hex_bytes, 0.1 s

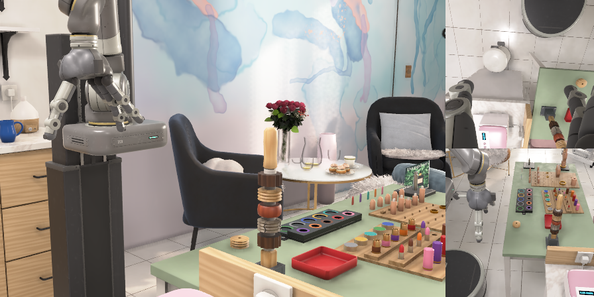R -309 152 1188, 0 100 0, 70 0 71, 152, tips 0 -93 176, 30 123 158, 0 90 178, -30 123 158. Base. Camera 501, 0 17 99, 100 0 0

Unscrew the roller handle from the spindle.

7F97F886D800800800000800800800800800800800800800800800800800800800
